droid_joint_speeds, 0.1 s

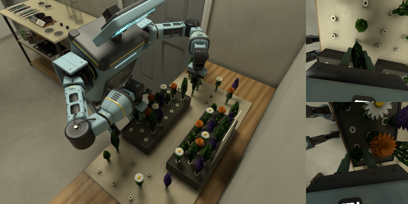R joints 111 41 -85 134 -89 94 3, 340 -141 144, -1 -1 -100, 100 1 -1, 41. L joints 110 58 -85 114 89 -93 -34, 453 281 136, 0 0 -100, 100 0 0, 32. Torso joints 429. Base. Camera 827 -622 1014, -41 52 -75, 79 61 -1

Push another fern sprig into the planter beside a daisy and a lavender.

[-0.09, 0.00, -0.07, -0.04, -0.13, -0.04, -0.05, 0.66, 0.10, -0.01, 0.09, -0.03, 0.13, -0.14, -0.01, 0.73, 0.000, 0.000, 0.000, 0.00]
